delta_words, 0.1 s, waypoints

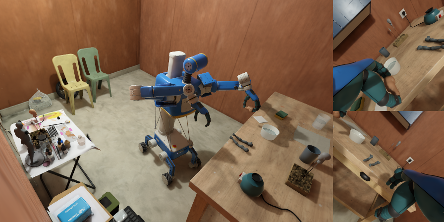R 306 719 903, 13 98 -12, 70 -17 -69, 70, tips 15 4 124, 24 89 125, 6 89 125. L 691 700 1091, 9 99 -11, -65 14 75, 60, tips 15 -9 124, 21 -82 125, 4 -85 125. Base. Camera 1085, 7 59 81, 99 -11 0

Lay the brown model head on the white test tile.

R tipaway 0 close 1t500500500i500500500m500500500 L close 15t501483499i499511499m501506500 B524537580
